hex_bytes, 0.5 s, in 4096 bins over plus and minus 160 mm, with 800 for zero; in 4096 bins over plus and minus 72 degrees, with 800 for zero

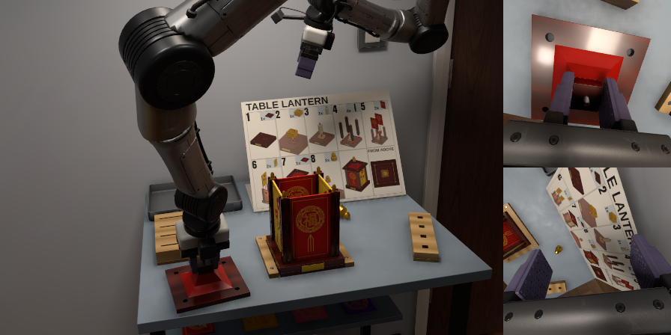R 121 224 1257, -29 94 18, 13 -14 98, 94. L -129 538 872, -10 95 30, 95 0 31, 32. Base. Camera 593, -2 36 93, 100 6 0

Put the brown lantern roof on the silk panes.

80080080080080080000096985E3D5800800800FE3800800800
